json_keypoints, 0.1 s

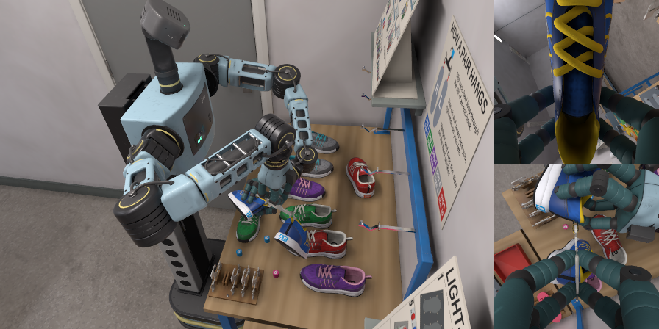R 393 -222 1154, -6 9 -99, 43 90 5, 0, tips 19 -6 131, 19 7 131, -19 7 130, -19 -6 130. L 310 -189 1066, -60 -79 -15, 46 -19 -87, 29, tips 18 23 129, 19 -23 129, -19 -22 129, -19 23 129. Base. Camera 542 -817 1835, -25 69 -67, 96 24 -12
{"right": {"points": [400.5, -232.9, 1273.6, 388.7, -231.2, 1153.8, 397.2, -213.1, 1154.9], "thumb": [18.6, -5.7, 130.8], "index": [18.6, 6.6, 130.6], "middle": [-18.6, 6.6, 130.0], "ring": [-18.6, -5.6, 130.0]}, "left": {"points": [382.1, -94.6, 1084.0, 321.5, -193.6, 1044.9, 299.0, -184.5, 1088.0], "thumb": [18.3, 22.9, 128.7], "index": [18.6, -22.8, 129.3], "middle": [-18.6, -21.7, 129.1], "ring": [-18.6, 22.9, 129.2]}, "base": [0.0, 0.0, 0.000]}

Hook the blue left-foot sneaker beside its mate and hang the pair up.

{"right": {"points": [400.3, -232.4, 1274.1, 388.7, -231.0, 1154.3, 397.2, -212.9, 1155.3], "thumb": [18.6, 16.8, 117.8], "index": [18.6, -30.5, 101.5], "middle": [-18.6, -30.5, 99.9], "ring": [-18.6, 29.4, 101.0]}, "left": {"points": [390.3, -97.2, 1076.0, 336.5, -199.4, 1039.1, 312.1, -188.8, 1061.4], "thumb": [18.5, 5.8, 122.6], "index": [17.6, 9.1, 113.4], "middle": [-19.6, 8.3, 115.1], "ring": [-19.6, -9.2, 114.2]}, "base": [-0.2, 0.0, 0.000]}
